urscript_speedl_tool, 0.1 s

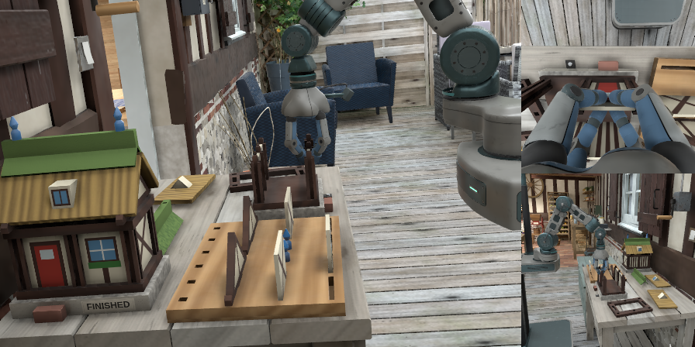R 79 328 1362, 0 100 0, -75 0 -66, 12, tips 0 -16 156, 16 0 157, 0 15 156, -15 0 156. Base. Camera 460, -2 25 97, 100 10 0

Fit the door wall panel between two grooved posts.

speedl(in_tool([0.000, 0.000, 0.000, 0.00, 0.00, 0.00]), a=5)
rq_move(217)
set_thumb([0.000, -0.049, 0.000])
set_index([0.058, 0.000, 0.002])
set_middle([0.000, 0.047, 0.001])
set_ring([-0.047, 0.000, 0.001])
set_base([0.000, 0.000, 0.00])
